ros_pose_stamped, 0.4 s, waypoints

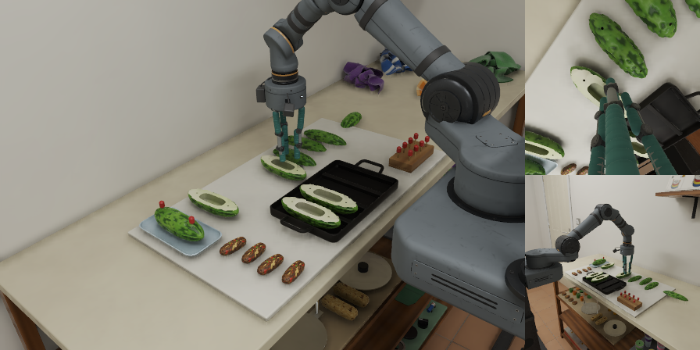R 612 -128 66, 0 -1 -100, -4 -100 1, 29. Base. Camera -132 727 671, 61 -61 -51, -73 -68 -6
pose: {position: {x: 0.6120, y: -0.1278, z: 0.0659}, orientation: {x: 1.000, y: -0.019, z: -0.002, w: 0.004}}
gripper: {position: 0.0295}
base: {forward: 0.0000, left: 0.0000, turn_left: 0.000}

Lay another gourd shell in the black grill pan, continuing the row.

pose: {position: {x: 0.6117, y: -0.1275, z: 0.0460}, orientation: {x: 1.000, y: -0.019, z: -0.001, w: 0.004}}
base: {forward: 0.0000, left: 0.0001, turn_left: 0.000}
